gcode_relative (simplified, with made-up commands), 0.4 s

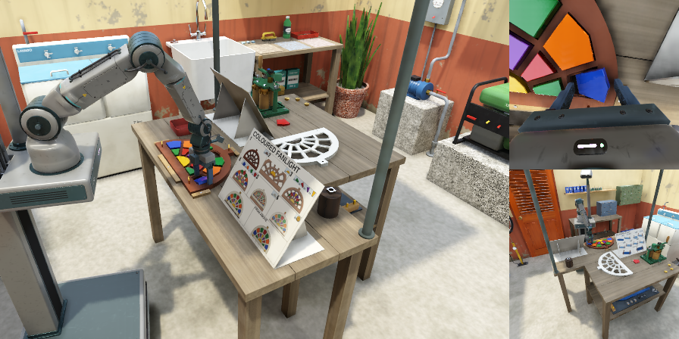R 548 71 34, 1 -2 -100, 48 -88 2, 75. Base. Camera 409 -1210 870, 22 82 -53, 97 -25 3

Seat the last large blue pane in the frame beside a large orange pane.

G91 G1 X-1.2 Y0.7 Z24.1
